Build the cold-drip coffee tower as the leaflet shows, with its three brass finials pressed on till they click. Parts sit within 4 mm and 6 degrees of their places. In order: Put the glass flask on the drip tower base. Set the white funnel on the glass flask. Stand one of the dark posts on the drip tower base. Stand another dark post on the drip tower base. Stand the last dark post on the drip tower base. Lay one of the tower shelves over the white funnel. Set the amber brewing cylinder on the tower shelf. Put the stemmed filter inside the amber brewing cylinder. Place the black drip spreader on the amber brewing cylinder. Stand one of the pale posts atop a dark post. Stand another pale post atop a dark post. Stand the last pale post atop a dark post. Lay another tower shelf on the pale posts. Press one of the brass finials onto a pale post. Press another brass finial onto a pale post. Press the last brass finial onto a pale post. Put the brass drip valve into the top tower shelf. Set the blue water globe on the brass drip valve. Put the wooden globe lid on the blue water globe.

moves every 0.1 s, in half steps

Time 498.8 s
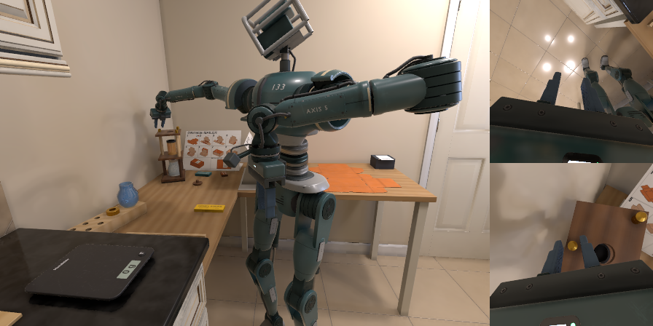C515 R367550643466581548580498560030e459498597 L511570385500600500472500596037e582502365

hold
hold
R500498500500500500469
hold
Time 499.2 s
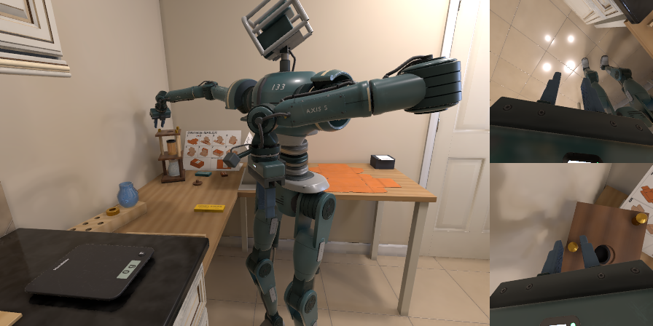C515 R367550643466581548580498560030e458499597 L511570385500600500472500596037e582502365

hold
hold
hold
hold
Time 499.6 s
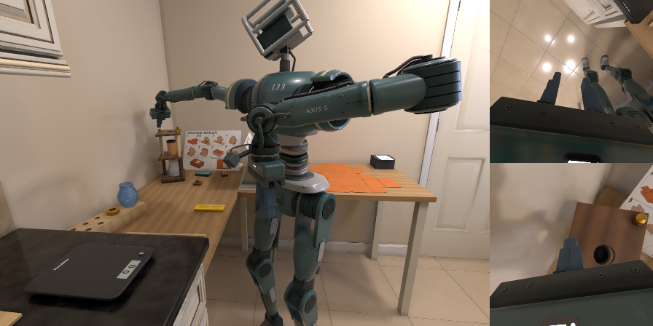C515 R367550643466581548580498560000e458499597 L511570385500600500472500596037e582502365

hold
hold
R500510500
R500520500
R500526500
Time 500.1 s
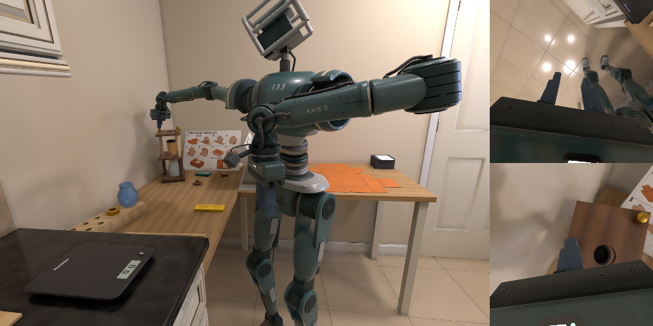C515 R367551643465580548580498560000e458499597 L511570385500600500472500596037e582502365

R500526500
R499534498
R497542499
R497544499
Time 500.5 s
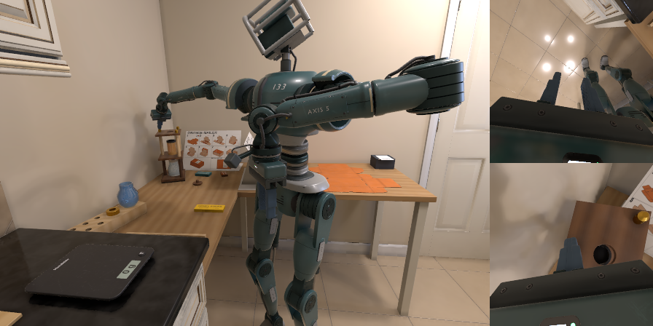C515 R368552643464579549580499560000e459498597 L512570384500600500472500596037e582501365

R495546498
R495546498
hold
hold
R497526497
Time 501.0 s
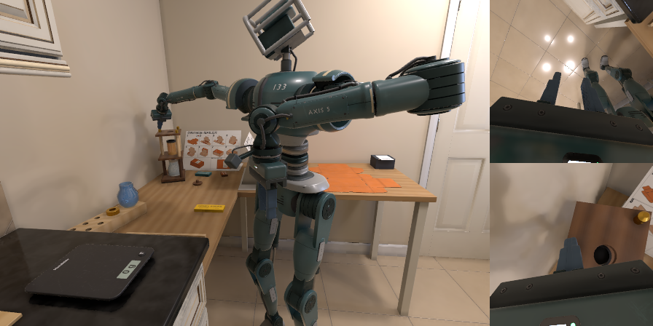C515 R368552643463578550580500559000e459498597 L512570384500600500472500596037e582502365

R497506497
R496498499
R498494501497500497531
hold
